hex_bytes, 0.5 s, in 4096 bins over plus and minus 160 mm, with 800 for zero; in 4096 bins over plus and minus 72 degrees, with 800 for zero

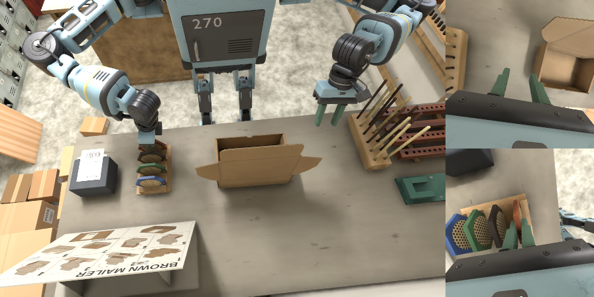R -280 762 425, -21 98 -2, -10 0 100, 9. L 284 644 423, -7 93 -36, -99 -10 -6, 40. Base. Camera 840, -3 89 46, 100 4 0

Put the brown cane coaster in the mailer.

84C8006528087F47F7F34800800800800800800A25800800800
